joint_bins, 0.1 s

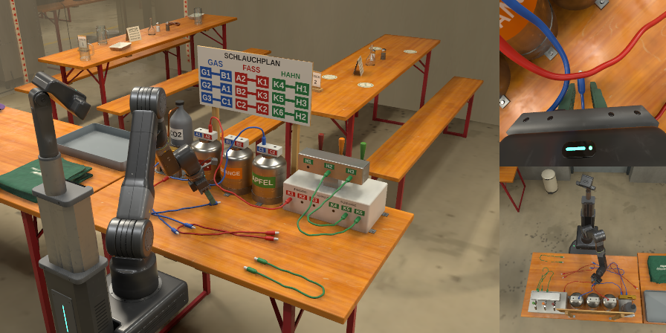R joints -24 46 96 -43 34 98, 606 94 32, 33 -27 -91, -63 -77 0, 28. Torso joints 374. Base. Camera -946 -1061 1099, 76 48 -43, 53 -85 -1

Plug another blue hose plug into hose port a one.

128 130 128 125 126 131 66 128 128 128 128
